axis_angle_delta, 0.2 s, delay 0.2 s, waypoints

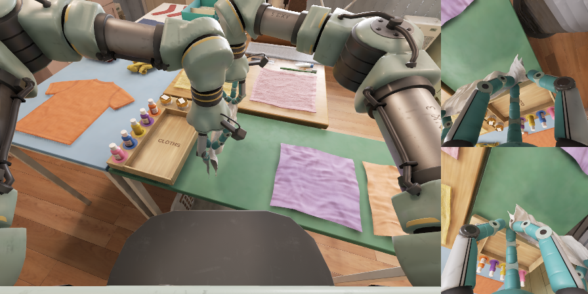R 593 -33 173, 3 -1 -100, -95 30 -3, 13, tips 0 -26 147, 10 0 145, -5 -5 146. L 407 25 173, 0 0 -100, -95 30 0, 18, tips 0 34 147, 8 -4 146, -8 -4 146. Base. Head 0 52. Camera 103 0 554, 62 0 -79, 0 -100 0

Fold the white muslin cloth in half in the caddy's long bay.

right position: 0.0 -0.1 0.0; rotation: -0.72 -0.69 0.06 0.7; gripper: 1.5; thumb: 0.0 0.0 0.0; index: -1.5 -0.2 -0.8; middle: 1.8 -0.3 -1.0
left position: -0.1 0.0 0.0; rotation: -0.13 -0.99 -0.05 0.8; gripper: 0.3; index: -0.4 0.2 -0.2; middle: 0.4 0.1 -0.2
base: 0.5 1.4 0.0
